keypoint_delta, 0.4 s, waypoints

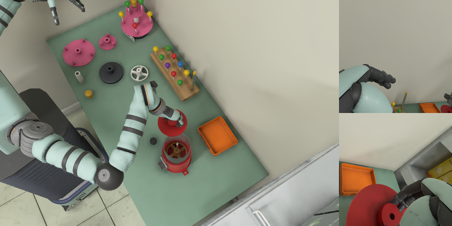R 7 1082 425, 0 100 -1, 94 0 -35, 30, tips 13 18 104, 18 61 105, 4 61 105. L -345 812 708, 51 53 -68, -81 2 -59, 81, tips 13 10 103, 18 -89 104, 3 -89 105. Camera 1335, 0 92 39, 100 0 0

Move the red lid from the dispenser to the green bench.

R482555566513500495486500505t501512497i500491498m500497499 L499500499501500501501499501
